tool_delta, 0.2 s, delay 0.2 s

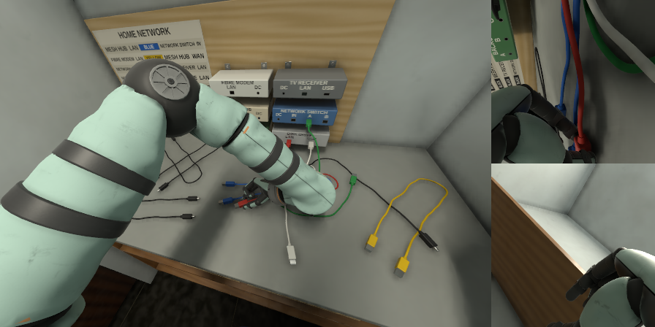R 304 -112 220, -11 -9 99, -47 -87 -14, 16, tips 13 20 105, 12 60 105, 5 36 62. L -38 404 253, -71 68 -19, 26 0 -96, 3, tips 12 -27 105, 13 -50 106, 6 -36 61. Base. Head 17 27. Camera 415, -6 70 71, 100 9 0

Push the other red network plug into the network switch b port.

R500500500500500500501t500500500i500500500m500500500 L468501463509501510497t501493498i502509497m500500496 B500500500
